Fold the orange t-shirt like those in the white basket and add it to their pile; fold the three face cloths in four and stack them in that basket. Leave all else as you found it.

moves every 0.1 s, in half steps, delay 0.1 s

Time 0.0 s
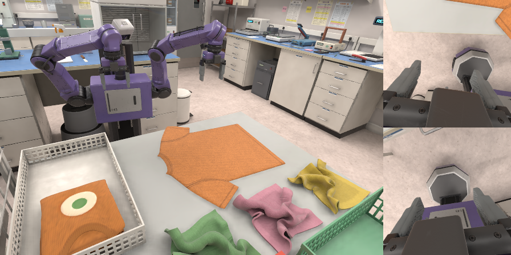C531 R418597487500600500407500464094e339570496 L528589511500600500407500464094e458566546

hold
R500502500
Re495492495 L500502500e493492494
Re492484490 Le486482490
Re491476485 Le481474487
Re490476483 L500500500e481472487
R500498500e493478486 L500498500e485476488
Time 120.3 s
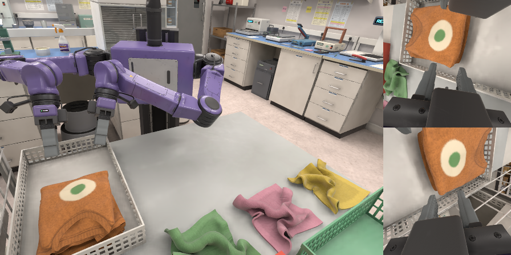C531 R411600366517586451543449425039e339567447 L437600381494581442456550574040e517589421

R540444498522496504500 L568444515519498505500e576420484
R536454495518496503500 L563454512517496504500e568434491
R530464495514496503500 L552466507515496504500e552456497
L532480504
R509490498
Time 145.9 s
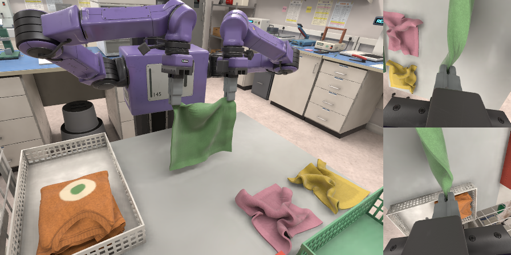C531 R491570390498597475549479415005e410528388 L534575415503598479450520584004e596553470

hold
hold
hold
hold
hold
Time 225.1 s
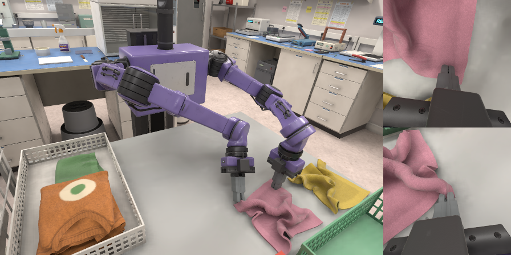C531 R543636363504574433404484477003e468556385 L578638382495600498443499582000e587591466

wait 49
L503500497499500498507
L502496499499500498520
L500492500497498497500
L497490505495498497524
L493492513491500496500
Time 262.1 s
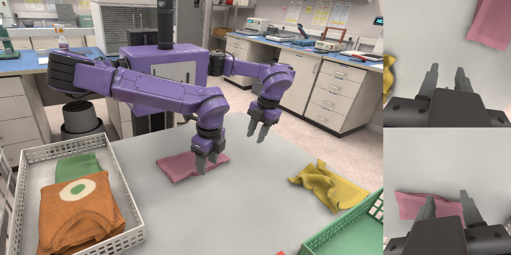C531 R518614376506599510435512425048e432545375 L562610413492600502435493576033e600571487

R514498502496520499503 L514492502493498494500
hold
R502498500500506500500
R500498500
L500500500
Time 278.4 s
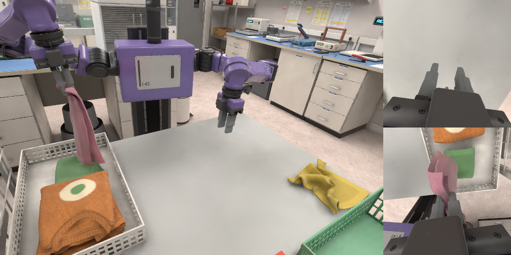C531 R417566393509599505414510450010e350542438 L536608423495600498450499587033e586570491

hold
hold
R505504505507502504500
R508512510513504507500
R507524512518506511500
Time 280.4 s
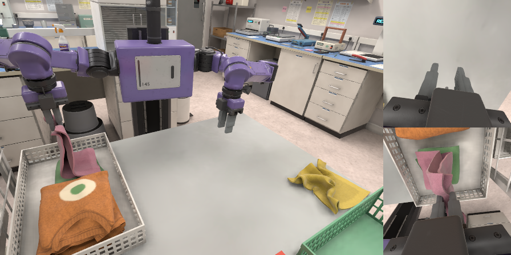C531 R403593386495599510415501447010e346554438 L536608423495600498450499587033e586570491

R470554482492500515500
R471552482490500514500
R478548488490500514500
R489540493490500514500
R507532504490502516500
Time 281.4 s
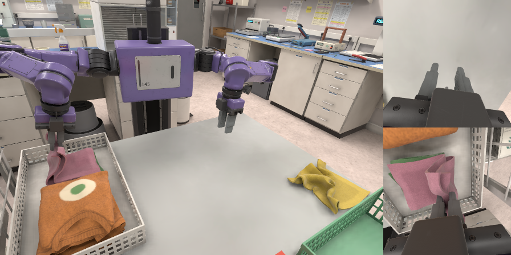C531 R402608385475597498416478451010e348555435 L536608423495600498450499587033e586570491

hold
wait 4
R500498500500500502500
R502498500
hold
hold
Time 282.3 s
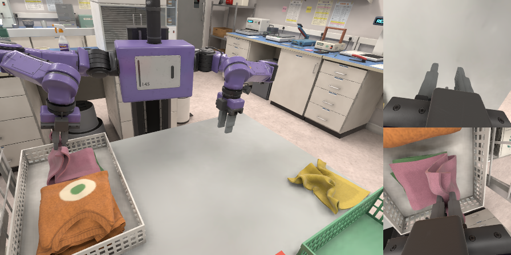C531 R403608385474596498416476451010e349554435 L536608423495600498450499587033e586570491

hold
hold
R505502503497502503500
R511506507494502509500
R520512511488502514500e517492484
R525518515485504517500e522488479
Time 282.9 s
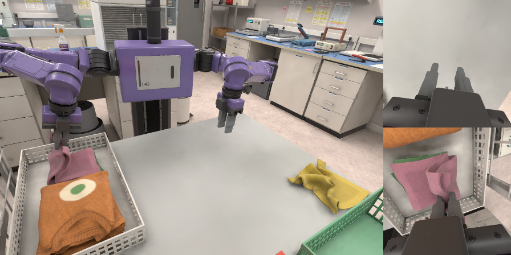C531 R404609386472596497416474452010e349553434 L535608423495600498450499587033e586570491

R525522515485504519500e527486474
R523524514484504521500
R521528514486502521500
R521530514486502521500
R518532511486502521500
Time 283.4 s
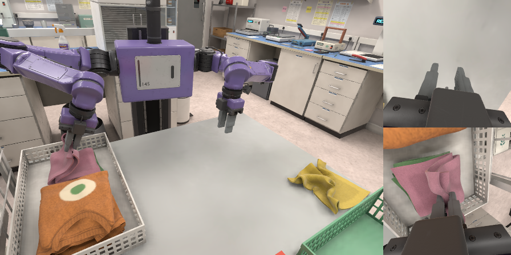C531 R409614389458590487421456458010e357549427 L536608423495600498450499587033e586570491

R514536510486502521500
R509538506487500519500
R507538504489500518500
R503532503492500515500
R502526500495500511500e525506482
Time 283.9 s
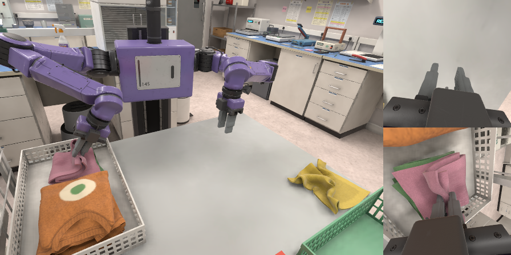C531 R412621391446582480427443463010e365546422 L536608423495600498450499587033e586570491

hold
hold
hold
hold
hold
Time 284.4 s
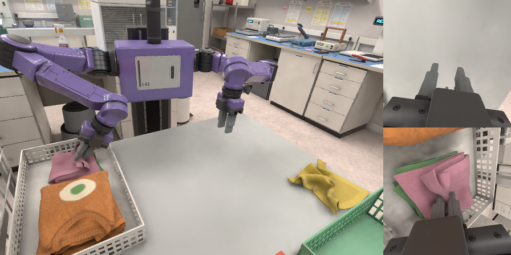C531 R412624391443579478430439464010e368547420 L536608423495600498450499587033e586570491

hold
R501500502
R505500503500500502512
hold
R503500503
hold
R500500502500500500506
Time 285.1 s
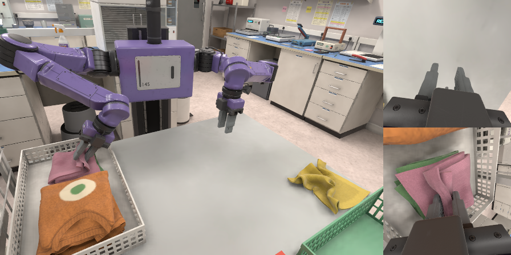C531 R413624391442578478430438464022e370546419 L536608423495600498450499587033e586570491

hold
R502498500
R509492504
R518484511500500498504
R530476518502500492500
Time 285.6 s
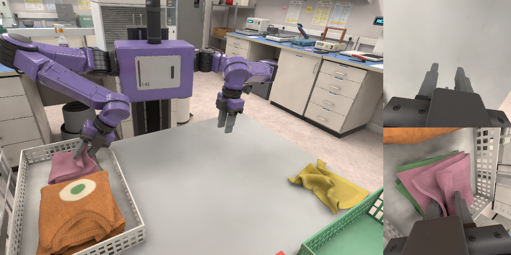C531 R414623392442579478430438464032e370545419 L536608423495600498450499587033e586570491

R542468523505500487500
R545462524509498482500
R544458522510498478500e489488512
R541452517511498474500e478496515
R538448512511498472503e471500517
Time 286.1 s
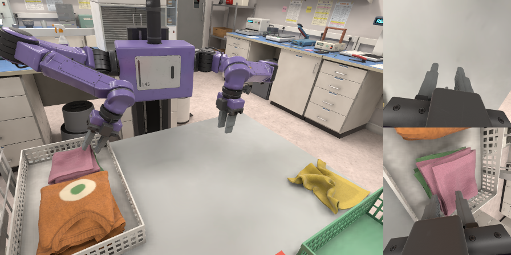C531 R422615396453586482423450460032e370542421 L536608423495600498450499587033e585570491

R539446508512496470500
R540444506512496470500
R542446507512496468500
R544448505510494468500
R549452502511494466500
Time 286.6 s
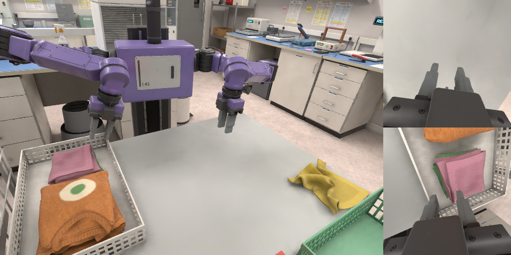C531 R431604398473596489416471454035e364542424 L536608423495600498450499587033e586570491

R549454500512494468500
R546462499511496474500
R535472499507496479500
R523484500
hold
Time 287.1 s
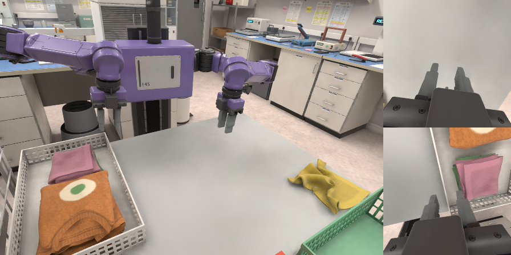C531 R439597398491599495414490450035e364542425 L536608423495600498450499587033e586570491

hold
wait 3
R498500500
R498502500e497510497
hold
hold
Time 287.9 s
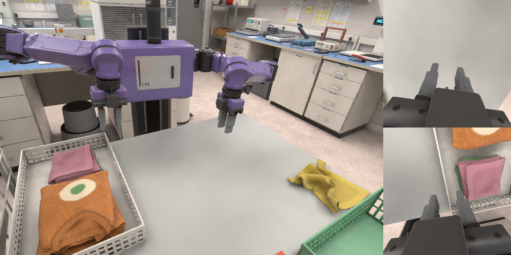C531 R440597398492600495414491450035e363543425 L536608423495600498450499587033e586570491

hold
hold
B500500501
B501500507
B502500518
L502500500 B503500533
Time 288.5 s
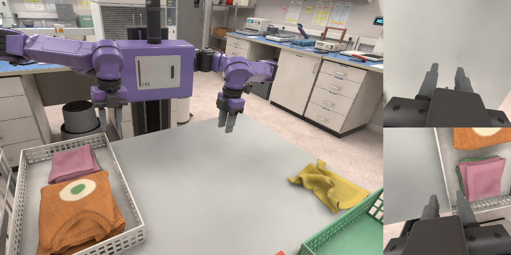C531 R441597398492600495414491449035e364543424 L537608424495600498449499586033e586570492

R504498501 B505500546
R504498501 B506500557
B507500565
R502500500 L501500502 B508501572
B509501576
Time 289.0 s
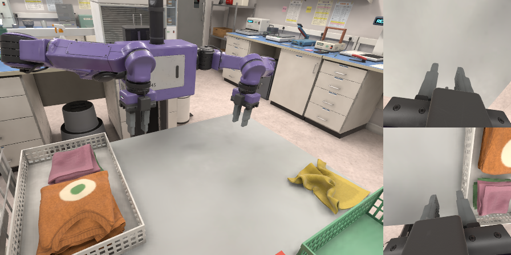C531 R469597394493600493428490432035e389543403 L557608441496600497431499573033e590570519

B509501578
R502500500 B508501578
B508501575
B508501570
B507500562
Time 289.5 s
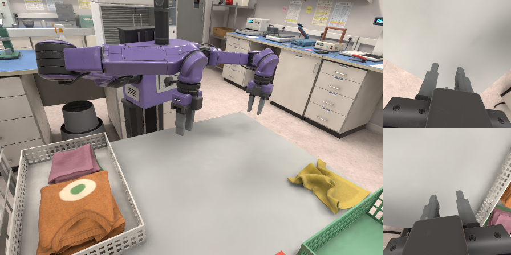C531 R501597398495600492447490416035e418543387 L574608465497600496415499553033e587570546

B506500552
B504500540
R496500499 L499498498 B503500528
B502500514
R494500499 B505500498
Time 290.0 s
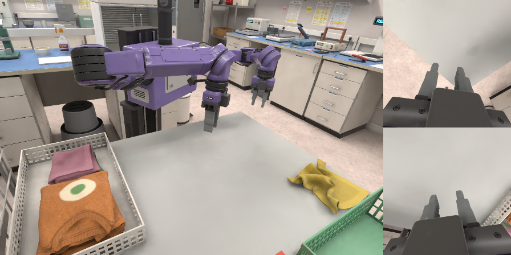C531 R520597405496600491461490408035e443543380 L582608482497600495408499539033e581570566

R497500497 L499500498 B515500479
L499500496 B529499460
R504504493502500500500 L502504490 B539498446
R504506491 B543498441
B541498446
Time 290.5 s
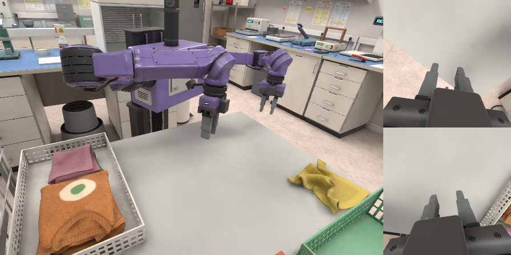C531 R517597387495600492448491415035e436543375 L589608455497600496415499552033e600570539

B533499458
L497496505 B519500475
R498496508
R500496508 L499496510
hold
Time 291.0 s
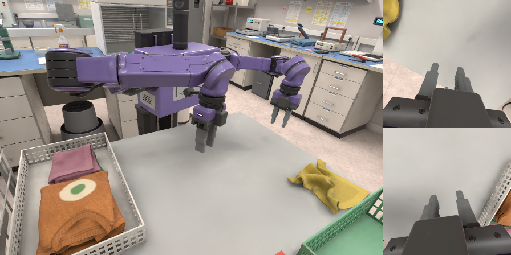C531 R513597378495600493441491420035e433543372 L591608439496600497419499559033e610570522

hold
hold
hold
R500498502
hold
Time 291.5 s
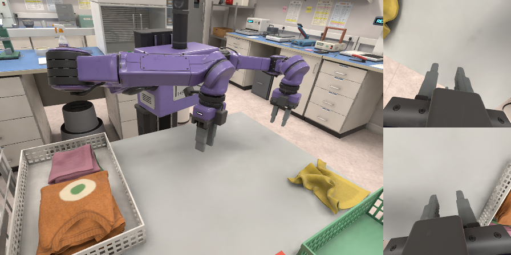C531 R514597378495600492441491420035e433543372 L591608440496600496419499559033e610570523

hold
hold
R514500503500492498500 L512500495500504500500
R529500507501484496497 L527500490500510498500
R550504513501472494500 L546502483503516497500
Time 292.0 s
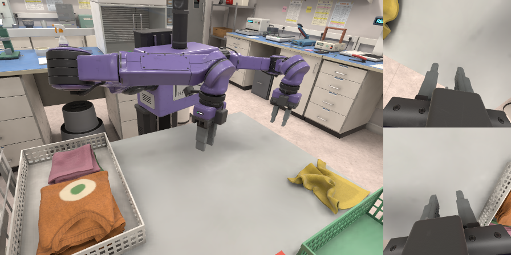C531 R514597379495600492443491418035e433543372 L592608440496600496420499560033e610570523

R568506515504464493497 L557504478503522497497
R580510518504460493500 L565506473503524497500
R584512519504458491500e569514489 L565506471503526495500e499514471
R586516520504458491500 L563506471503526495500e496516468
R588518519504456491496 L561508470503526495497e495516464
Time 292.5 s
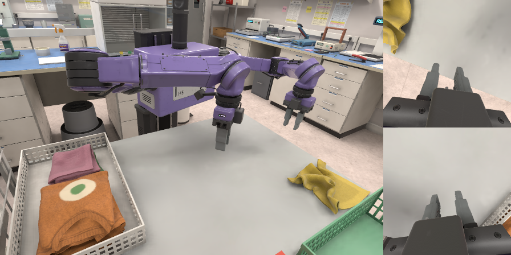C531 R531599383502600495468496405031e447544370 L606609434499600500432500573030e609572517

R591520517504456491500 L559510470503526495500e494514467
R593522518502456490497 L557510469503526495500e492514465
R594522520502458490500 L555510471501526494500
R594524518502458490500 L551512470501524494500
R596526519502458492500 L549512469501522494500
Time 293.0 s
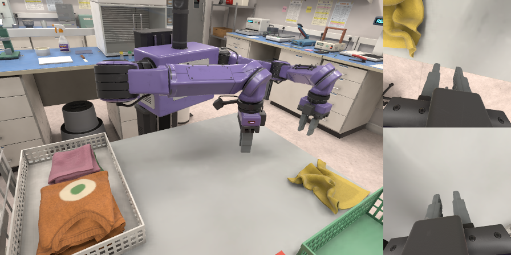C531 R550603387509600499499499400024e463548370 L618611428502600502447500585027e608574509

R599530517501458494495e585534516 L548516467501518496500
R601534516501458496500e592542521 L546520466501514496500
R604540514501458496500 L546524466500512498500
R606544513501458496500 L543526468501512496500
R608548513501458496495 L541528467501514496500e481518454
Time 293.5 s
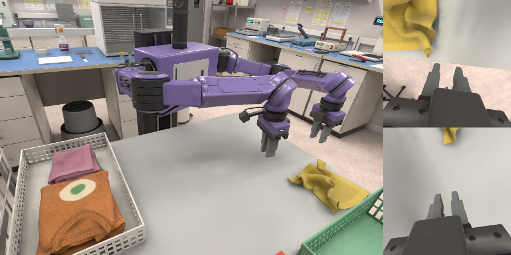C531 R571610390510599504529501404019e482556375 L627615422504600503457499590027e605576500

R611552512501458496500 L540530467501514496500
R609552511499458496500 L536530466499512498500
R593546509499466496500 L530528471499510498500
R570536508499474496500 L522522479499508498500
R542522505499484496500 L511512488
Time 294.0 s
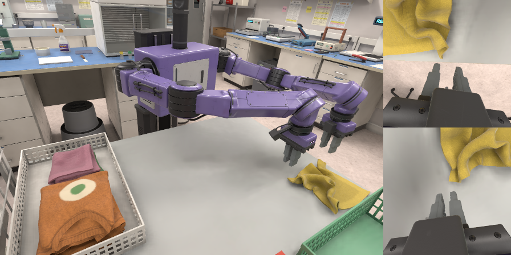C531 R591620393510599508553501415014e501565389 L635621415505600503465499594027e601579491

hold
hold
hold
hold
hold
R504508499500502502496 L503506497500496500500
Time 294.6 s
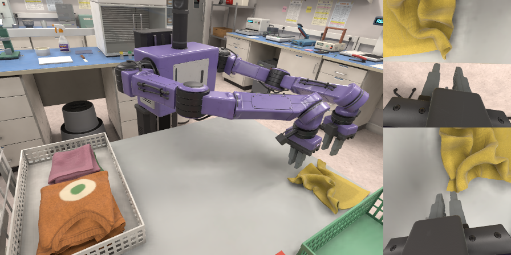C531 R594622393512599508556500417014e503566391 L635622415506600502465500594027e601579491

R507516498497502503493 L505514495500492502500
R511530499496502507500 L508524494500488502500
R513540497494502507495 L510534494499484504500
R513546499494502509500 L508540494499484504500
R511546499494504507500 L505544495497486503500
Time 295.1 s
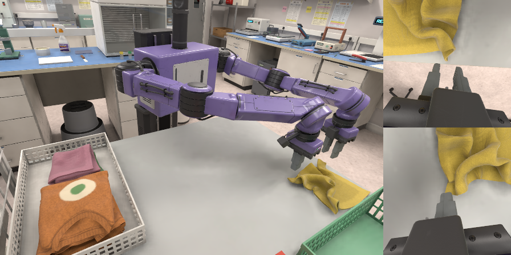C531 R595627392508600505555500417000e508569397 L636626414504600502459500591027e599580488

R507546498496504507500 L503546497497490503500e493522496
R505544497497504505500 L502546500
R502538499497502505500 L500540500500496502500
R500530500497502503500 L500532500
L498520500500498502500
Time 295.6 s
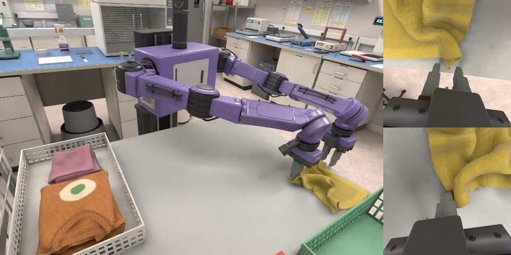C531 R597636392503600503553500415000e513573405 L637635413502600501453500588027e598583487

R500508500
hold
hold
hold
hold
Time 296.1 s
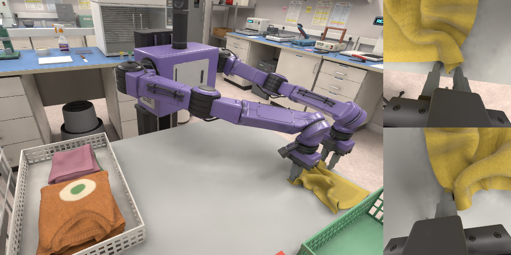C531 R597637392503600502553500415000e513574406 L637637413501600501453500588027e598584487

hold
R500502500
R500504500
R500506500
hold
R500504500
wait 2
L500500500500500500483
L498500500500500500473
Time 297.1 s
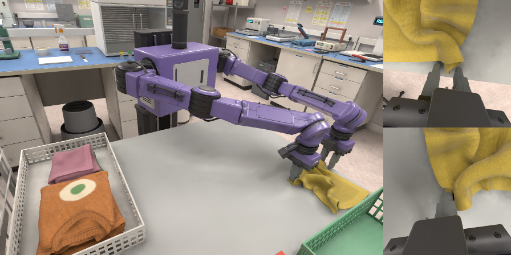C531 R597638392503600502553500415000e513574406 L637637413502600501453500588027e598584487

hold
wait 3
L500500498
hold
hold
hold
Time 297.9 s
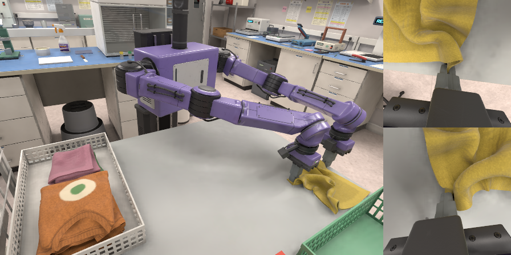C531 R597638392503600502553500415000e513574406 L637637413501600501453500588003e598584487

R495504505 L495500505502500500500
R487504511 L491500512506500501500
R479504519 L484498521509500504500
R471502526 L480498528513500507500
R467502531 L477496531513500507500
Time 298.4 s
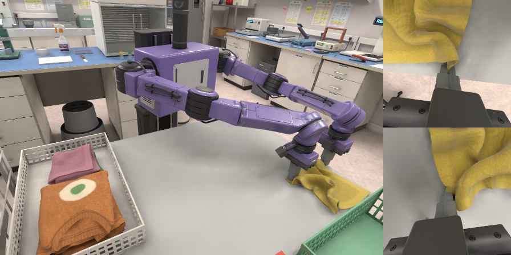C531 R595638394503600501553499415000e511573402 L635637415500600504453496588003e598584488

R465504532 L477498533515500508500e503508511
R463504530 L477498533515500508500
R463504530 L477498533516500508500
R462504527e470494465 L477500533516500508500
R461504529e473494468 L475498533516500508500
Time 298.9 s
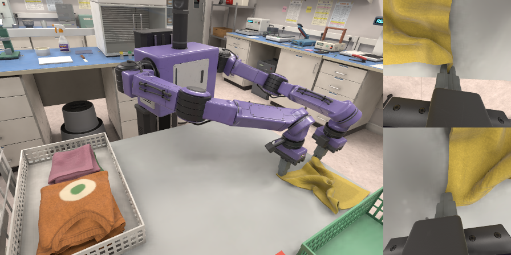C531 R588638399504600501553499415000e504570392 L630636422495599514453485587003e600585491

R462504527e474494471 L475500533516500508500
R462502527e476494473 L476498531515500508500
R462504527 L477500531515500508500
R460504527 L476500531516500508500
R460504527 L476500531516500508500
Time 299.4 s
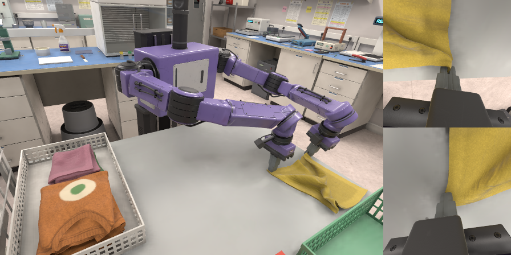C531 R581638404504600501553499415000e499568386 L625636428490596524454474585003e601584493

R461504525 L476498531516500508500
R466504520 L481498526513500507500
R473504516 L486498521511500507500
R482504512 L491500512
hold
